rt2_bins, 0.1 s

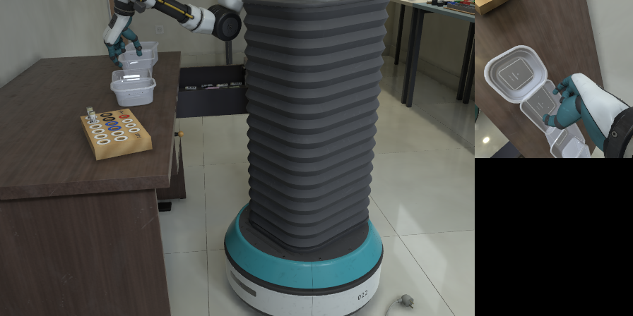R 423 -343 847, -43 -19 -88, 90 -21 -39, 34, tips 15 13 124, 15 80 125, 6 43 74, -10 40 66, -22 39 59. Base. Camera 977 961 1141, -53 -73 -42, -80 60 -3

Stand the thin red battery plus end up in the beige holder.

0 114 117 128 115 122 99 166 128 128 128 128 128 128 128 128 128 128 128 128 128 128 128 128 128 128
